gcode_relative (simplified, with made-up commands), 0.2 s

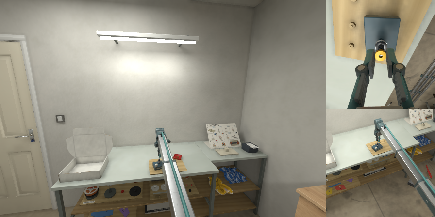R 1065 -136 127, 0 0 -100, -99 -14 0, 19. Base. Camera 44 143 765, 94 -29 -18, -29 -96 0

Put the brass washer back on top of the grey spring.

G91 G1 X-0.6 Y3.4 Z-0.9 A0.0 B0.0 C0.0 S13.1
